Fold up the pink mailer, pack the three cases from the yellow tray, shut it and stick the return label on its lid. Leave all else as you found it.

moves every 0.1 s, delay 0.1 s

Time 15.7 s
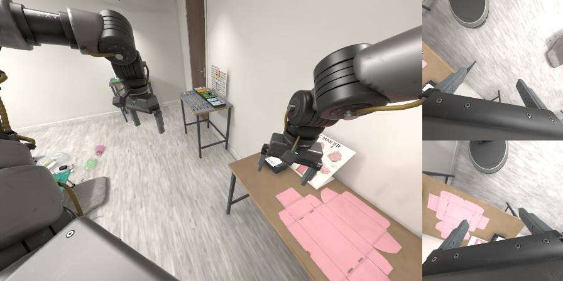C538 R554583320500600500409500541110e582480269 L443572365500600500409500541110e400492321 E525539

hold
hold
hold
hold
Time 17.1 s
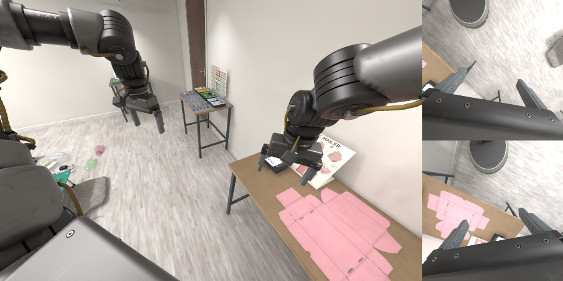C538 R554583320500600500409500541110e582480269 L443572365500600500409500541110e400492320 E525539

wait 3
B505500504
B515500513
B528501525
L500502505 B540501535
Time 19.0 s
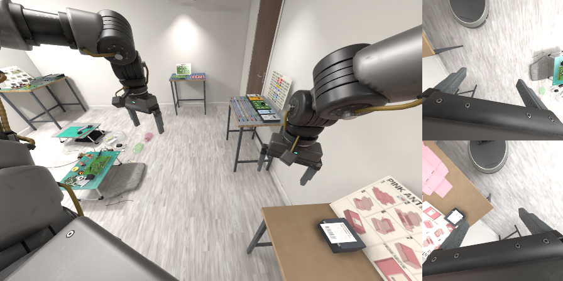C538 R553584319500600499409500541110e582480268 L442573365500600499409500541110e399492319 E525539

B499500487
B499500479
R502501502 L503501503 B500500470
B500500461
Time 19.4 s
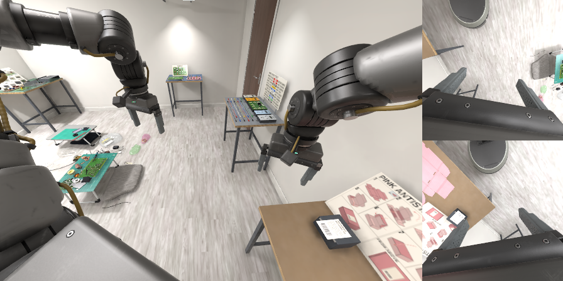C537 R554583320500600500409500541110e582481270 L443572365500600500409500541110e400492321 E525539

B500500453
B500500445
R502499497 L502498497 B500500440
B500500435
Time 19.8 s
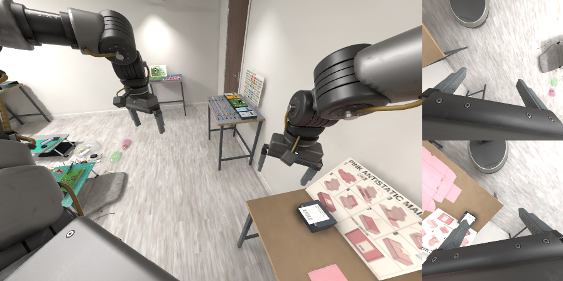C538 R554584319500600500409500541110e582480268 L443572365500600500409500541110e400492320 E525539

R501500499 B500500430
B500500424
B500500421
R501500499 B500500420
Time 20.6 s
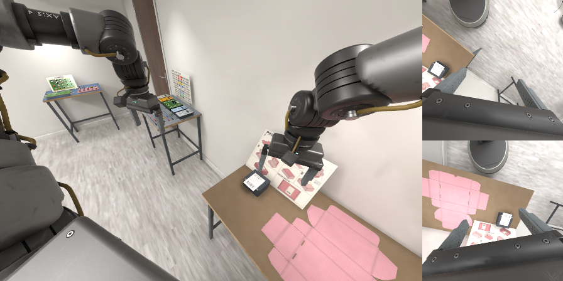C538 R554584319500600500409500541110e584480266 L443572365500600500409500541110e403492324 E525539

B500500424
B500500429
B501500434
R499499499 B501501437
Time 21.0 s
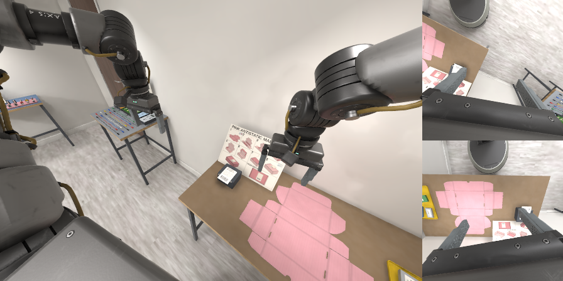C538 R554584319500600500409500541110e582480269 L443572365500600500409500541110e400491321 E525539

L499500499 B500501444
B500501451
B500501460
L498499499 B500501468
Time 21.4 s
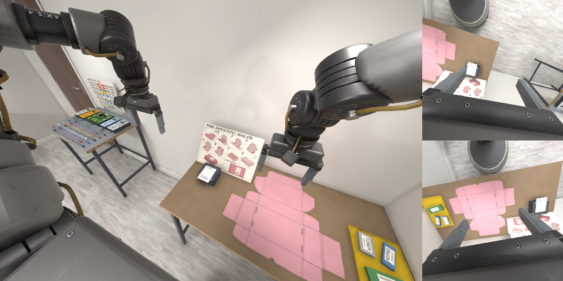C538 R554584319500600500409500541110e582480269 L443572365500600500409500541110e400492321 E525539

R498500500 B500501476
B500501485
L498500500 B500501494
hold
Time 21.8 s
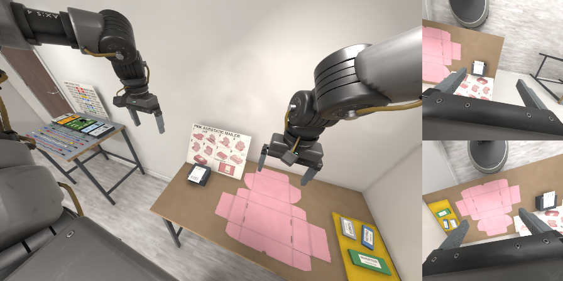C538 R554584319500600500409500541110e582480269 L443572365500600500409500541110e400492321 E525539

R499499500
hold
hold
L501500499
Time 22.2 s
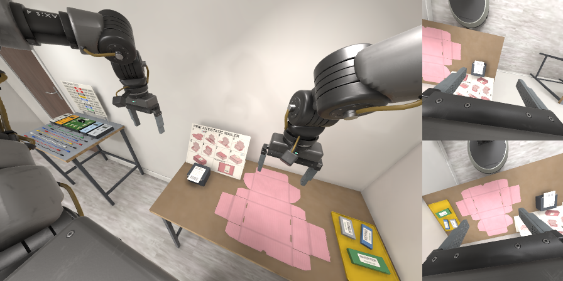C538 R554583319500600500409500541110e582480269 L443572365500600500409500541110e400492320 E525539

hold
hold
hold
B500500500 E493505
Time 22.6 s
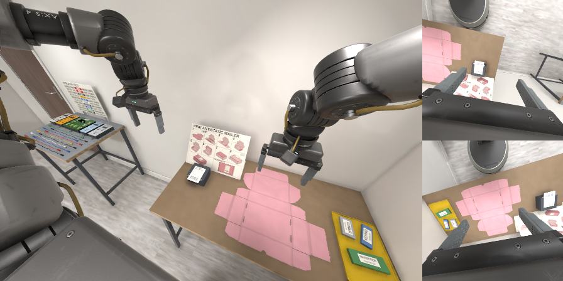C538 R554583319500600500409500541110e582480269 L443572365500600500409500541110e399492320 E525539

E471522
E442544
E419561
E415564
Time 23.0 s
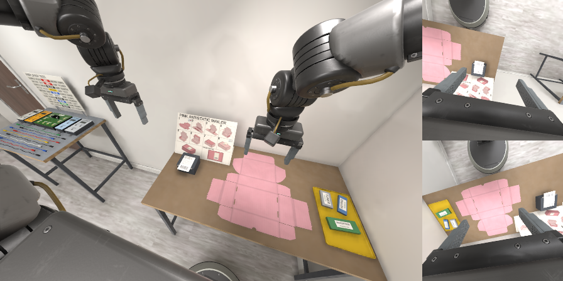C544 R540581327500600500404500528110e576478282 L424570357500600500404500528110e388490306 E516545

E433551
hold
hold
hold
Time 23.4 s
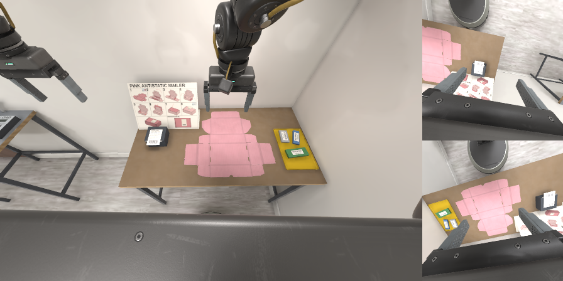C556 R514578338500600500400500501110e560475303 L394567335500600500400500501110e372487276 E501557

hold
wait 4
L498500499
L494501498501501500500
L489502497502501499500
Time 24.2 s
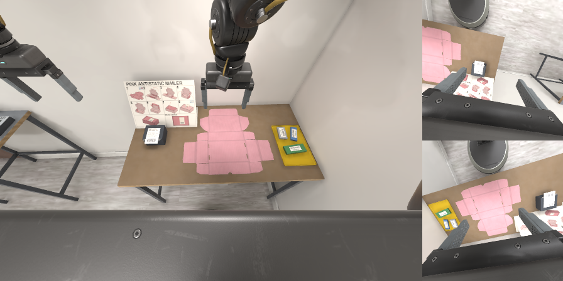C556 R513578338500600500400500500110e559475304 L393567334500600500400500500110e372486275 E500557

L485504495502502499500
L480506493503503499500
L477508491504504499500
L475511489504505498500
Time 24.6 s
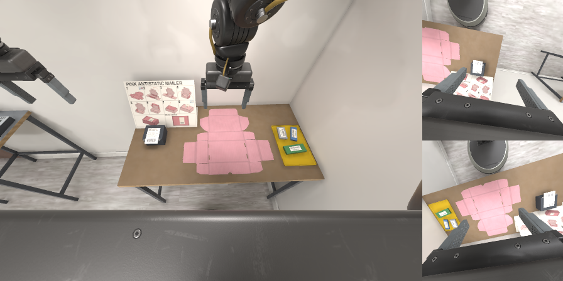C556 R513578338500600500400500500110e559475304 L387568332501600503400501503110e367489271 E500557

L475514488504506498500
L475518488505506497500
L476523487505508497500
L478528486505510497500
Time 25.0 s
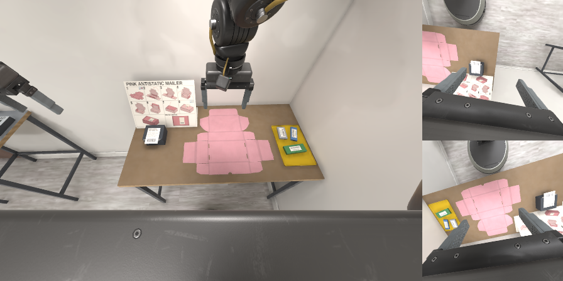C556 R513578338500600500400500500110e560475304 L378573328505600508401504510110e358498261 E500557

L483533486505512497500
L489538488506513497500
L495543490506515497500
L503548493506517496500e485555488
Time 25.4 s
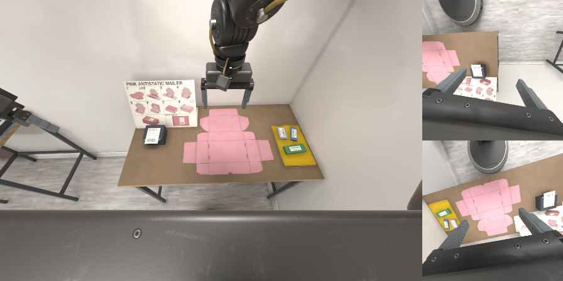C556 R513578338500600500400500500110e560475304 L369587322512598515404508527110e348516252 E500557

L513553496506519495500e489561494
L525556500506521494500e492565501
L537559504505523493500e498570510
L549561506505524491500e504570519
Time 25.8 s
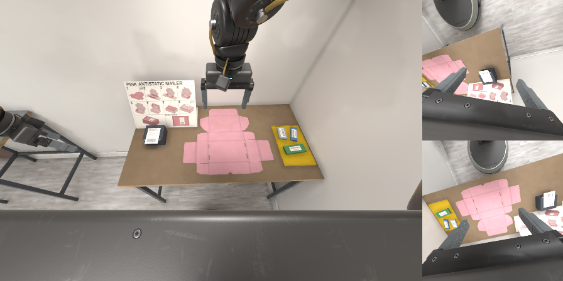C556 R513578338500600500400500500110e560475304 L374608320524595519415511552110e343541249 E500557

L561559509505526490500e510566526
L569555509504526491500e516561532
L575547510504527492500e521553540
L580541508504528492500e526546545
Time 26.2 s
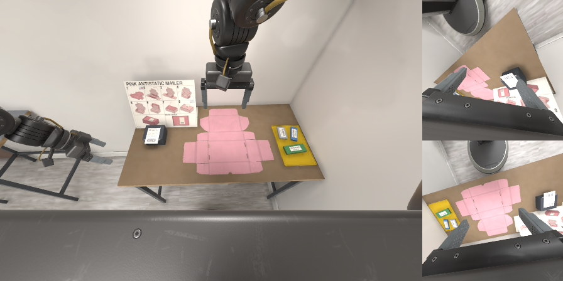C556 R513578338500600500400500500110e560475304 L397632323542590513441516579110e347568258 E500557

L581535506505530493500e530538548
L583530503507532495500e535532552
L581524501509533497500e538524554
L576519498509534499500e541516554
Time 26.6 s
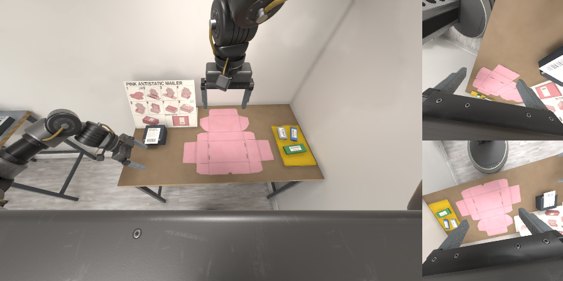C556 R513578338500600500400500500110e560475303 L430648326553585498482514597110e359585278 E500557

L570515496510535500500e544508555
L562513494511534502500e544500552
L553512493511534503500e546494550
L545511493512534505500e547489547
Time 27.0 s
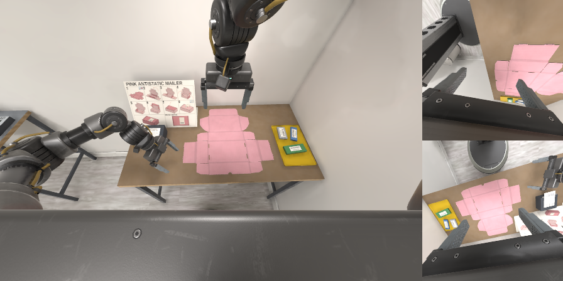C556 R513578338500600500400500500110e559475303 L459655325549586485530500595110e376589300 E500557

L536510495512533506500e547484543
L527509497512532507500e545480538
L519508500512530508500e543477534
L512507502512528509500e541476529
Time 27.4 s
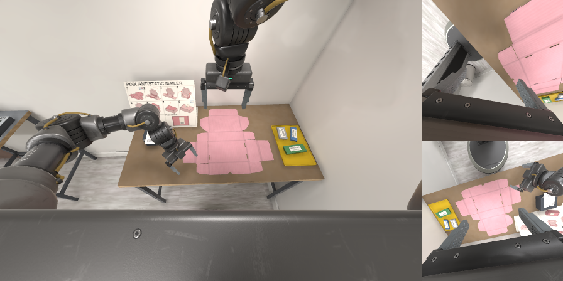C556 R513578338500600500400500500110e559475304 L474659323533592480571490570110e395584318 E500557

L506506505511526509500e539475525
L501504508510524509500e537474521
L498503510509522509500e533476517
L496502511509519509500e529479513
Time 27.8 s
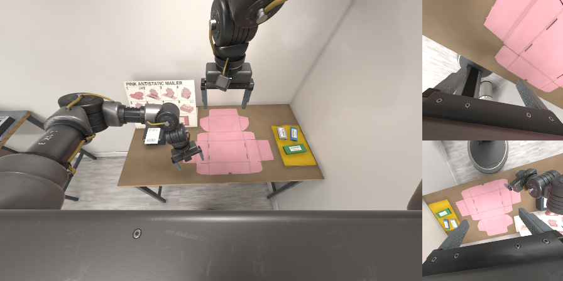C556 R513578338500600500400500500110e559475304 L478662325514598486592492537110e411573329 E500557

L495501511508516508500e526481510
L495500511507514507500e523483508
L495499510505511506500e519486506
L496499508504508505500e514490504
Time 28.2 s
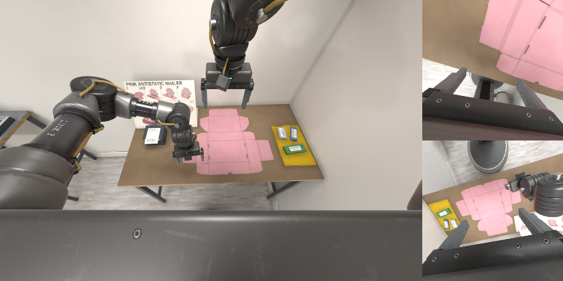C556 R513578338500600500400500500110e559475304 L476663329501600495599500513110e422565333 E500557

L497499506503506504500e510492503
L498499504e507494502
L499499502501501501500e502496501
hold
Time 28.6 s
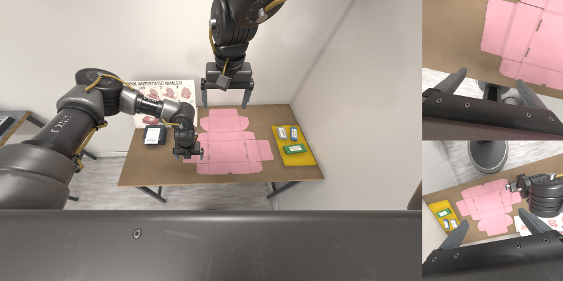C556 R513578338500600500400500500110e559475303 L474662332495600499600505504110e426562335 E500557

hold
hold
R512515499500516500460
R525529499500531501460
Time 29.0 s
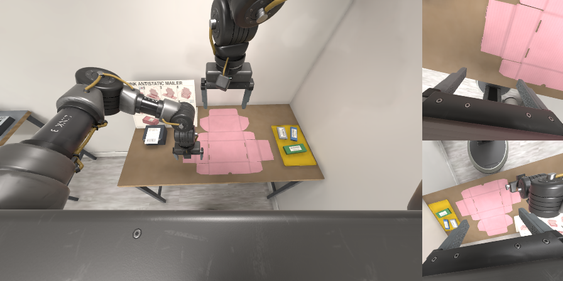C556 R513578338500600500400500500110e560475303 L474662332495600500600505504110e426561335 E500557

R532538500500539501460e536528530
R533538500500540501460e541537533
R532538500501540500460e540539530
R531537499501540500460e533534522
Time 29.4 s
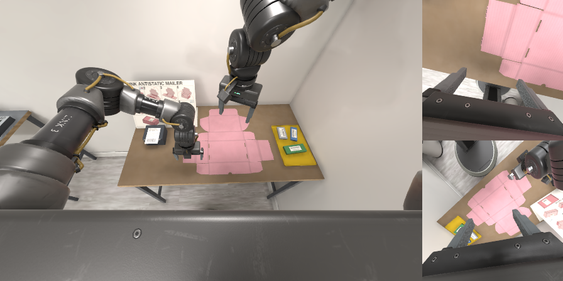C556 R523592338499600500412499547078e572485314 L474662332495600500600505504110e426562335 E500557

R530536498501539500460e532535519
R530537498501540500460e532537517
R531537499501540500466e529535513
R532537500501539500500e531539511
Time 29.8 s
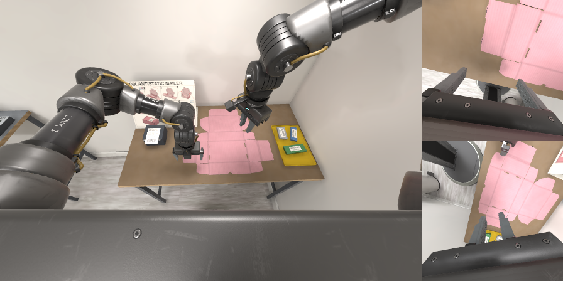C556 R536607337499600502451498587020e586501323 L475662332495600500600505504110e427562335 E500557

R532537499501539500500e531540509
R531537498501540500500e529539506
R530536499501539500500e530542503
R530536499501539500500
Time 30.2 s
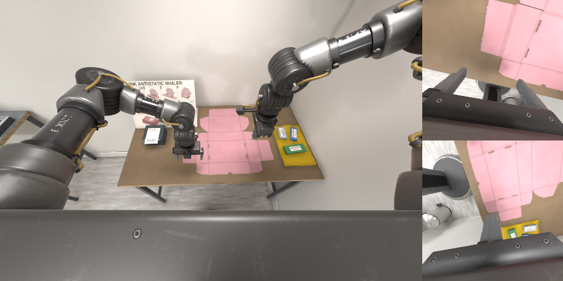C556 R548620337500600503498497600000e598516326 L474662332495600500600505504110e426562335 E500557

R532537499501540500500e531545497
R532537499501540499500e528542495
R532538499500540499500
R531538498500540500500
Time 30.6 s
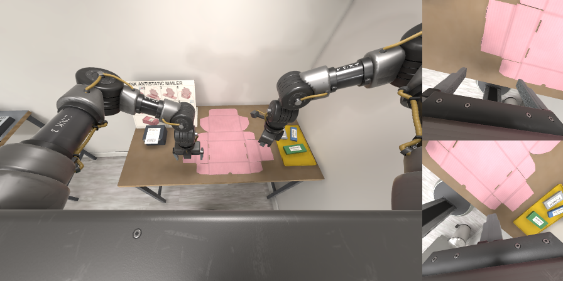C556 R562637337502600503558496582000e610534325 L474662332495600500600505504110e426562335 E500557

R531537498501540500500
R531537498501539499500
R532537498501540499500
R529538499500537499500 L500504499500500500460
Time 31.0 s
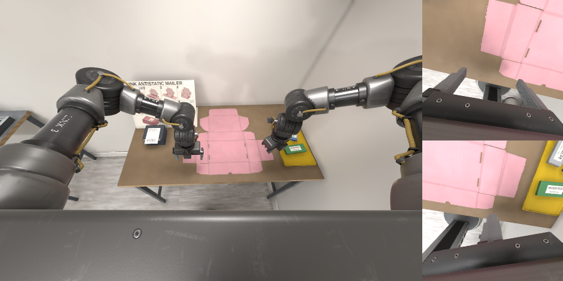C556 R575653336504600501592496538000e619547321 L474662332495600500600505504110e426562335 E500557

R518542500501523499500 L500521499500500500460
R507546500501509500500e499538495 L500539499500500500460
R500545500 L499545500
R499539500500500500500 L499540500500500499460
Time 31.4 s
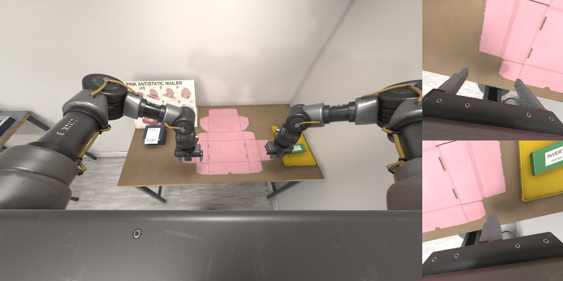C556 R583670336505600500600495503000e622561318 L474670332494600500600506504095e427567334 E500557

R499527500 L500527500500500499460
R500518499 L500517499500500500460
R500509499 L501508500501500500460
L500504499501500500463
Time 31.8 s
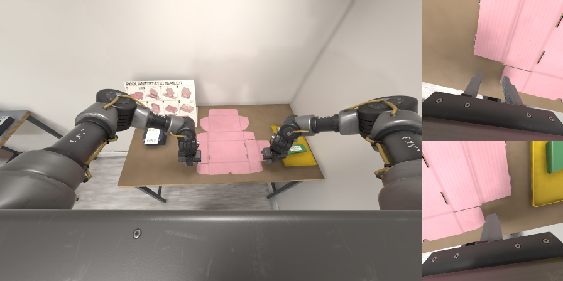C556 R583682336505600500600495503000e619570317 L474682332495600499600505504037e429576331 E500557

R500501500
hold
hold
L500500500
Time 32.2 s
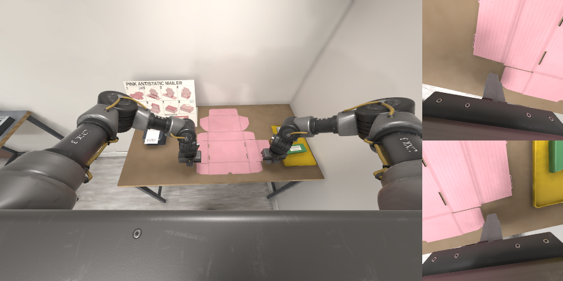C556 R583684336505600500600495503000e619571317 L474683332495600500600505504000e429577331 E500557

hold
R498505499 L501505499
R496514498 L504515499
R495520497 L505520499
R496519498 L504519499
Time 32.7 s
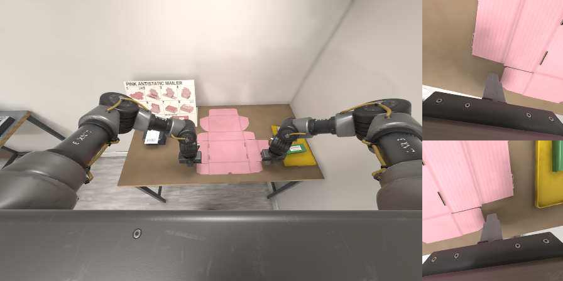C556 R582686336505600500600495503000e618573318 L475686332495600500600505504000e430579331 E500557

R497515499 L503515499
R498512499 L502512499500501500500
R499508499 L501508500
hold
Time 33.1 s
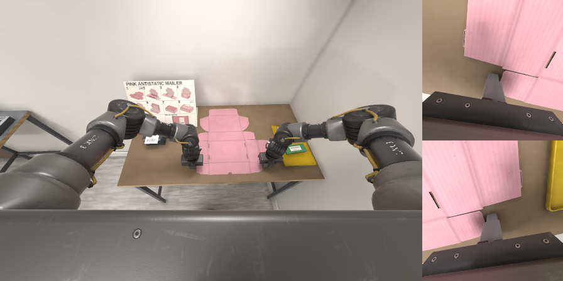C556 R581692335505600500600495503000e615577318 L476692331495600500600505503000e433584329 E500557

hold
R498504499 L502504500499500500500
R496502499 L504502500
R492501499 L507502500
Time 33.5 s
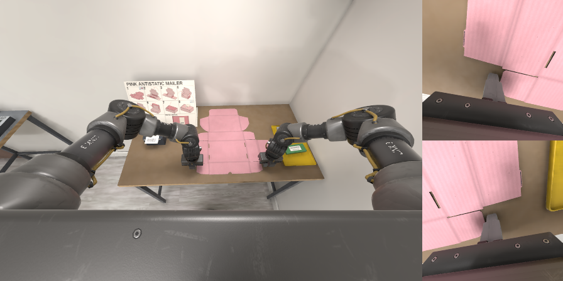C556 R581692336505600501600495503000e616577318 L477692332495600500600505503000e433584330 E500557

R490501498 L510502499
R493501495500498501500 L512502489500498499500
R499501490500497501500 L511501478500497499500
R503501485499496500500 L509501469499496499500
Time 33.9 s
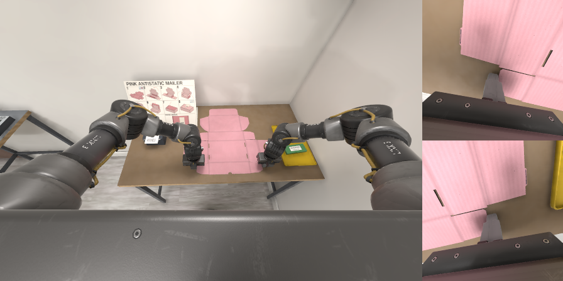C556 R579692334505600501600494504000e615578318 L479692331494600500600506505000e435584329 E500557

R504501482499495500500 L509501467499496499500e503506497
R503501482500495501500 L509501466499496499500
R502501483500495501500 L509501466499496499500
R502501485499495501500e509504492 L509501467499495499500
